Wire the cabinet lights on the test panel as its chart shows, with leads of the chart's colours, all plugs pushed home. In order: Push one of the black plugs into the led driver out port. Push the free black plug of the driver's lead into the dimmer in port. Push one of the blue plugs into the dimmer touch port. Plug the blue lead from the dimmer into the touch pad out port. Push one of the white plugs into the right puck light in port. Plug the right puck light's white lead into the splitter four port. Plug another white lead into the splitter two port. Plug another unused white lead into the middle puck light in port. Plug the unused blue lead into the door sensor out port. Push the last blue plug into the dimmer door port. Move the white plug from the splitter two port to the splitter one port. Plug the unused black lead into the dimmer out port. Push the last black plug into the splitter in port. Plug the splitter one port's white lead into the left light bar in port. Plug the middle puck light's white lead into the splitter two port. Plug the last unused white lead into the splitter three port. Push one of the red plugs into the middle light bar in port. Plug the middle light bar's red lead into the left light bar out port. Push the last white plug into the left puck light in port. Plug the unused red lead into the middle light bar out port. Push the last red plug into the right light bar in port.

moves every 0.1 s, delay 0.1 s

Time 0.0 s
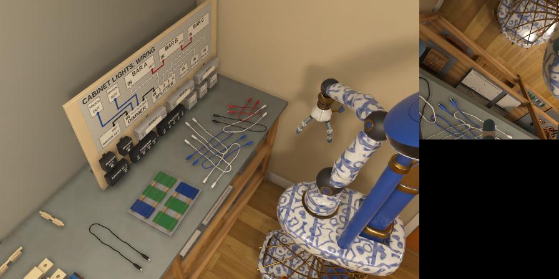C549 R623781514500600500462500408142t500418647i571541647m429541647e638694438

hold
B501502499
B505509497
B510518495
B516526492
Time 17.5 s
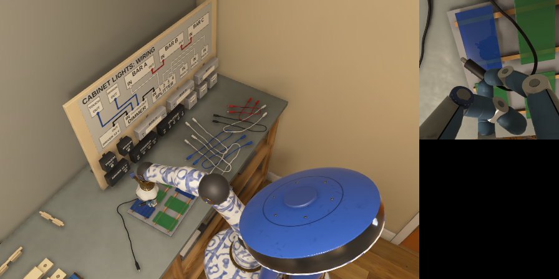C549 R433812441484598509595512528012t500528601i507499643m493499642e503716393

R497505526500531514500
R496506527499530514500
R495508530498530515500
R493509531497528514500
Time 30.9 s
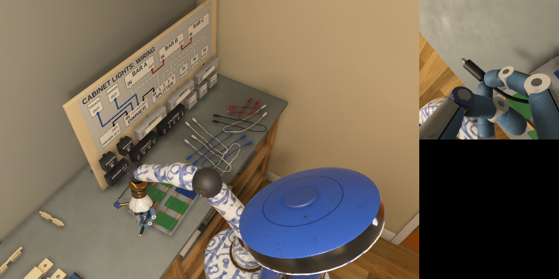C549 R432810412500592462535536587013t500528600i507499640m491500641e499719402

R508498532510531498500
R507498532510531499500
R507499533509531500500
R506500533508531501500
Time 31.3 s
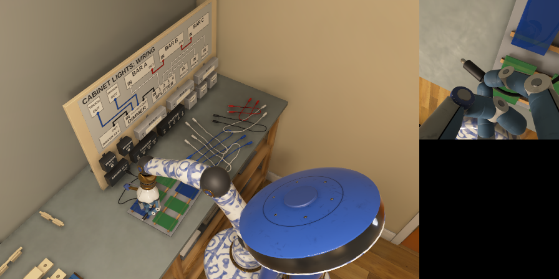C549 R436809429489597480576522562013t500527600i507499640m491500641e506715399

R506502534507531503500
R506502535506531504500
R505503535505531506500
R504504536504531507500
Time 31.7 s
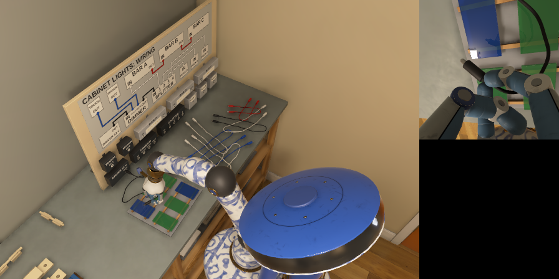C549 R439810444478598496595522524013t500528600i507499640m491500641e510714399

R503505538504531508500
R502507540503530508500
R500508542502529510500
R498510545501527511500
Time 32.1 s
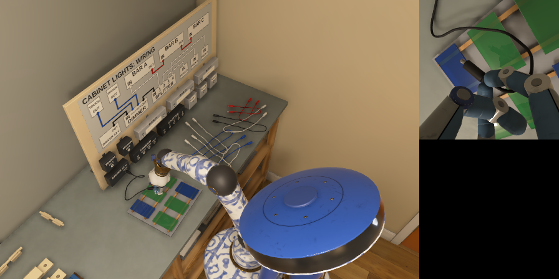C549 R440812460469594512593533482013t500528600i506499640m491500641e508715401

R495511545501523510500
R491512545501519508500
R485514547501513506500
R480516548500508504500
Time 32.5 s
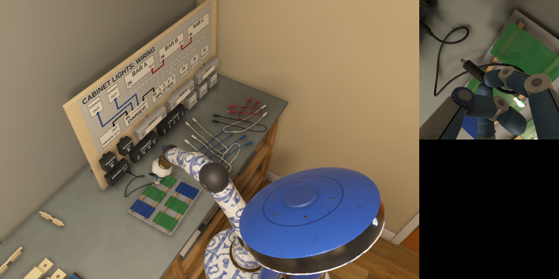C549 R437816480463590524577544455013t500528600i506499640m491500641e499721409

R476517543
R474515535501500502500
R475513526
R478510519
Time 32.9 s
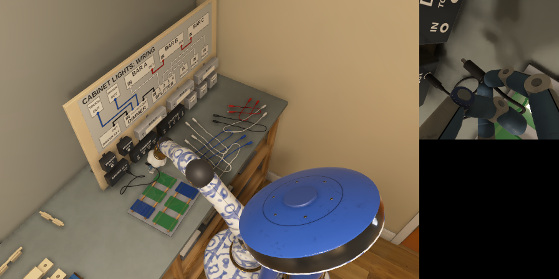C549 R428823497462589525574546451013t500528600i506499640m491500641e488732420

R486506509
R494502502
hold
hold
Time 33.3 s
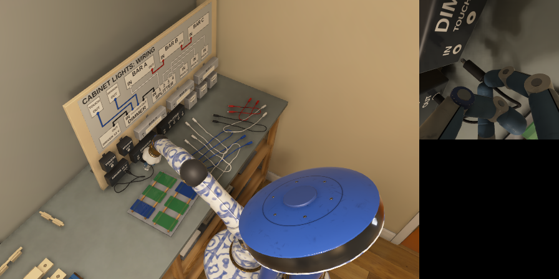C549 R423825501461588526574547451013t500527600i506499640m491500641e486735422

hold
R499502503501501502500
R499504505502502504500
R498504505502502503500
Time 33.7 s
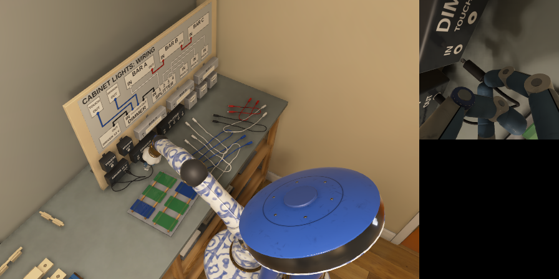C549 R422826502459587527573549451013t500528600i506499640m491500641e486735423

R497502504502502502500
R496501503
R497501502
R495500503
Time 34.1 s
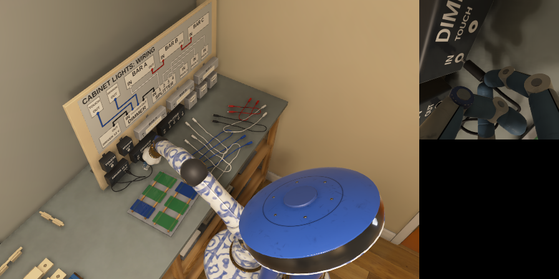C549 R421827504458586530570551451013t500528600i506499640m491500641e486736423

R494500504
hold
Rt500500499
R498499501i486496491m513497492
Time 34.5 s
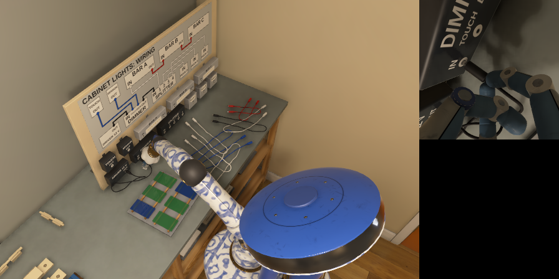C549 R420827505458586530570551451012t500528600i507501641m492502641e485738424

hold
Rt500500501
R497499500m513496492
R495498500
R493497502
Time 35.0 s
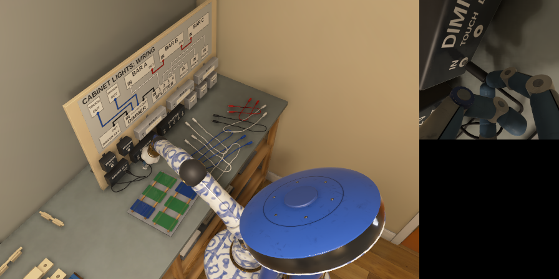C549 R420826504458586530570551451012t500528600i506502641m492502641e485738423

R492498504
R492499505
R491499506
R490498507
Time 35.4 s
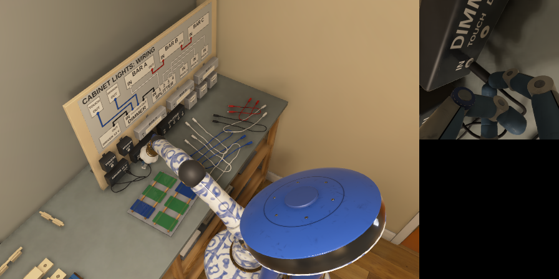C549 R418826505458586529571551451015t500527601i506506642m492506642e483739424

R490498506t500500499
R492499505
Rt500501500
Rt500500501
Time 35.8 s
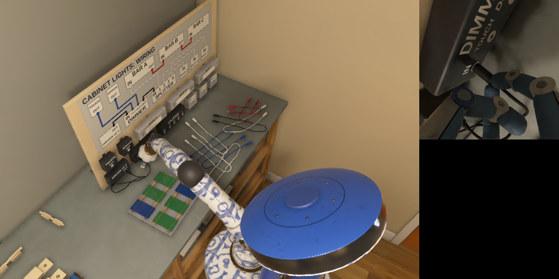C549 R417825506459586529571551451018t500528600i507508642m492509642e483740424

Rt500500502
Rt500500502i500499498m499500498
Ri508504499m492504499
Ri508504499
Rt500500498i508504498m492503498
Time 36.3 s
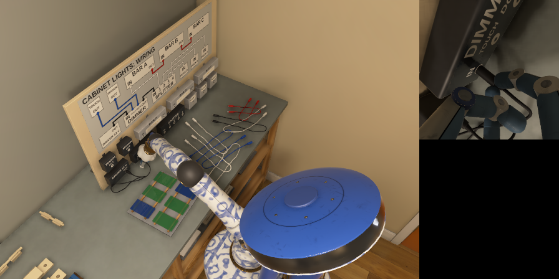C549 R415825507458586529570551451023t500528602i510511641m489511641e482741425

R499500500i508504498m493504499
Ri504502500m498501501
Ri499497503m503497503
Ri494493502m506494502
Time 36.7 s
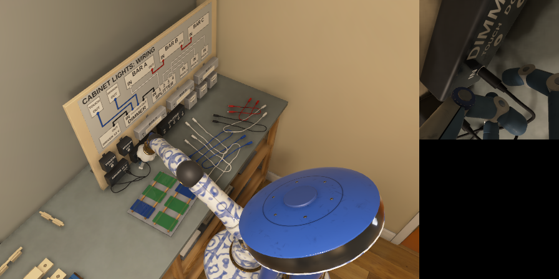C549 R415825507458586530570552451033t500528600i518514641m483514641e482741425

Rt500500501i494493502m505494502
Rt500500502i497496503m502497503
Rm499499503
Ri499499503m498500503
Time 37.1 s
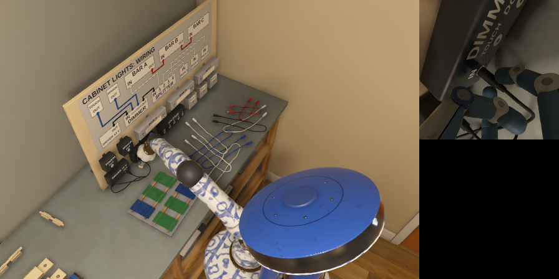C549 R415825507458586530570552451024t500528601i514508644m487509644e482741425

Ri501501504
R502498499i502502503
R509490495
R519481490i500501499
R530474485i500500498
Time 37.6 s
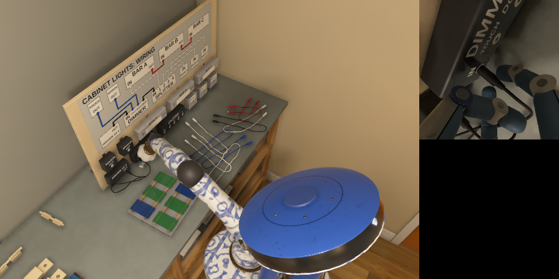C549 R417822506458586530570552451027t500528602i516509648m485509646e485736422

R538471484500499500500
R542474486499496499500i500499499
R543479489498492497500
R539486493498486495500
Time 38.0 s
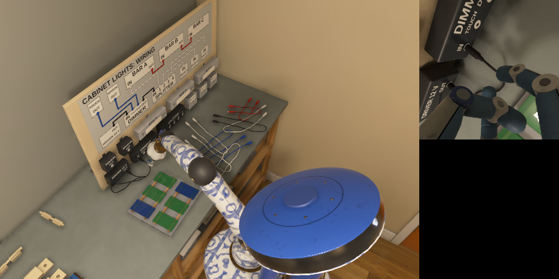C549 R433811499457586528572552454026t500528602i515509646m485509646e499723417

R535491496498480494500
R532495499498475493500
R530497501497472494500
R526500501497472496500
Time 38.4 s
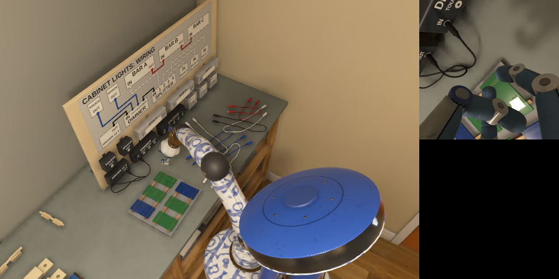C549 R448808497458590514587544477026t500528602i515509646m485509646e506721421

R522501502497473497500
R517501503497477499500
R512502503498482500500
R507501502499490500500
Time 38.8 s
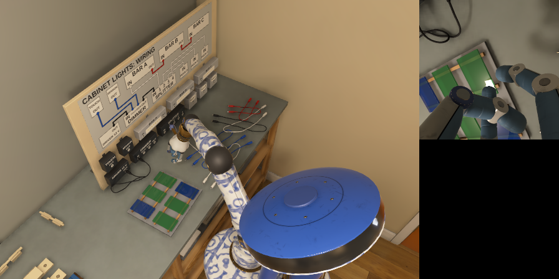C549 R456808497459591495591541508026t500528602i515509646m485509646e508724429

hold
hold
hold
hold
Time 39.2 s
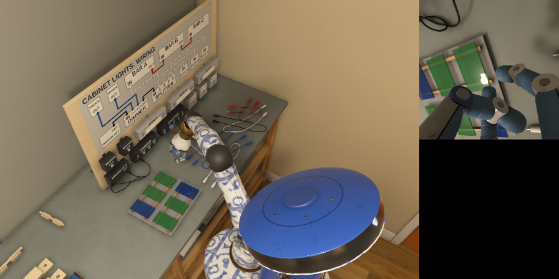C549 R458809497460591492590541513026t500528602i515509646m485509646e508725429

B502491499
B504477497
B506464495
B507461495
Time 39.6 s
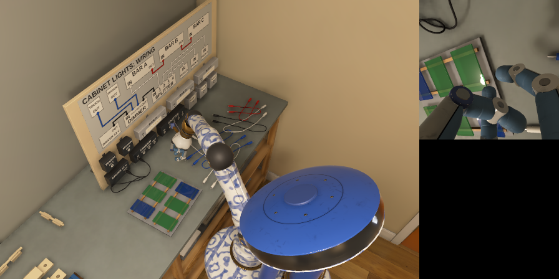C549 R461809504460591493591541512026t500528602i515509646m485509646e512725438

R500500499 B506466496
B504478497
hold
R499499498500500500500
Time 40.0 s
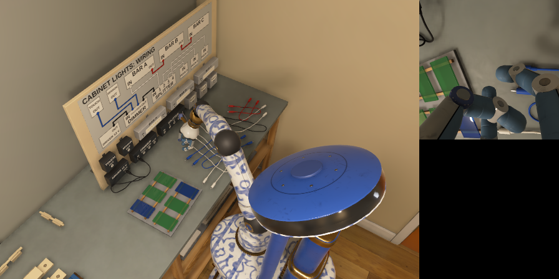C549 R467809516460591493591541511026t500528602i515509646m485509646e516725447

hold
hold
hold
hold
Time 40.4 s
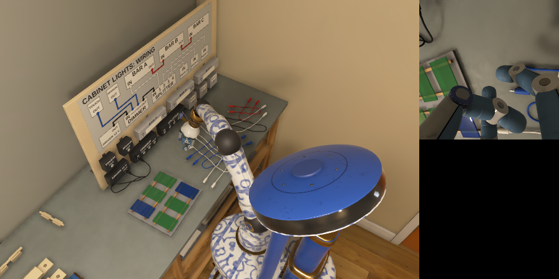C549 R467809516460591493591541511026t500528602i515509646m485509646e516725447

hold
hold
R501500500499492500500
R503500500498484501500
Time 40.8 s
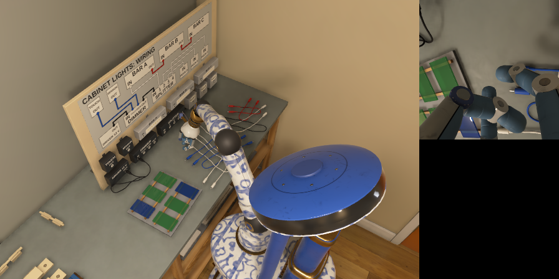C549 R467809516460591492590541512026t500528602i515509646m485509646e516725448

R510501502498478503500
R518501503497474504500
R523503505496472506500
R525505506496471508500
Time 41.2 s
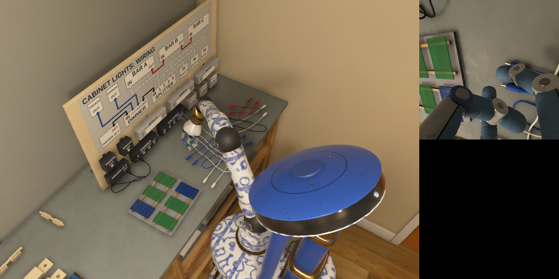C549 R472809516462589476580545540026t500528602i515509646m485509646e518731458

R525508506496474508500
R524511505497479508500
R523518505497485506500
R522523504498491504500
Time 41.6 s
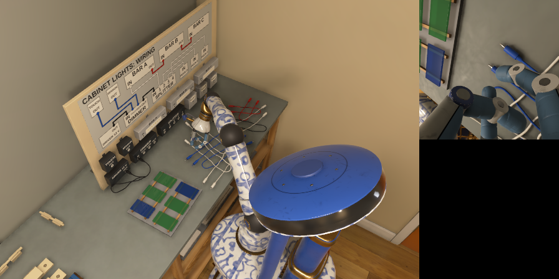C549 R483813518463583459556555562026t500528602i515509646m485509646e522739468

R515527503
R508526501500499500500
R503516500
hold
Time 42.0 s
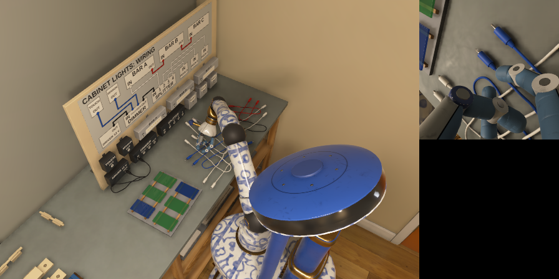C549 R488823519464582455551558564026t500528602i515509646m485509646e523743472

hold
hold
R497505494500504500500
R495511488500507500500
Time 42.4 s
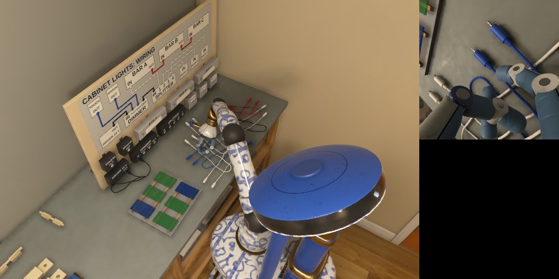C549 R488825518463582456553557563026t500528602i515509646m485509646e523742471

R494514487500505500500
R495514490500502500500
R496513493
R497511496
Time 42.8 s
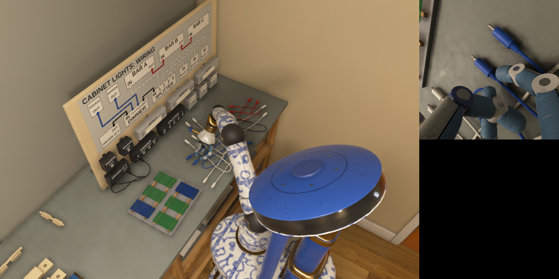C549 R486831513461582458555558560026t500528602i515509646m485509646e522740469

R498510498
R499509499
hold
Ri500503502m500503502
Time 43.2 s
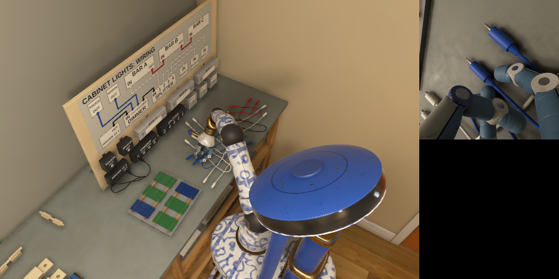C549 R485834513461582458555557560024t500528602i515506645m486506645e522741470

Ri500506503m499506503
Ri500509504m498508504
Ri501511504m497511504
Ri502513503m496513503
